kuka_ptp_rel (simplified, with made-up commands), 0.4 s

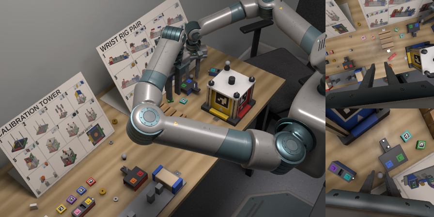R joints 102 26 -117 81 105 -70 92, 699 -171 23, 0 1 -100, 67 74 1, 37. L joints 110 39 -86 108 110 -100 -115, 540 181 258, 0 0 -100, -11 -99 0, 34. Torso joints 606. Base. Camera -118 1027 1275, 45 -54 -71, -78 -62 -3

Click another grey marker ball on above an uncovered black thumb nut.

R: PTP_REL {A1 1.68, A2 0.29, A3 0.79, A4 0.49, A5 0.95, A6 -1.75, A7 0.02}
R: GRIP(0.0)
L: PTP_REL {A1 0.01, A2 0.03, A3 0.01, A4 0.06, A5 0.01, A6 0.01, A7 0.03}
